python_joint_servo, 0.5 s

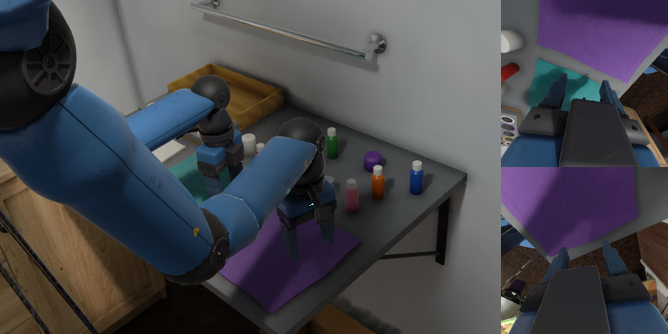R joints -29 20 69 0 -89 -55, 499 11 82, 1 0 -100, 99 -10 1, 65. L joints 5 5 91 0 -96 -71, 463 250 87, 0 0 -100, -91 -41 0, 64. Torso joints 832. Base. Camera 28 -691 846, 39 73 -57, 84 -53 -12
right.servo_j([-0.498, 0.348, 1.208, -0.004, -1.552, -0.967])
right.gripper.move(0.065)
left.servo_j([0.089, 0.079, 1.586, 0.000, -1.667, -1.238])
left.gripper.move(0.064)
torso.move(0.832)
base.move(0.000, 0.000, 0.000)

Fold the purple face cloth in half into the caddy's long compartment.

right.servo_j([-0.518, 0.387, 1.092, -0.004, -1.479, -1.207])
left.servo_j([0.002, 0.079, 1.517, 0.004, -1.597, -1.351])
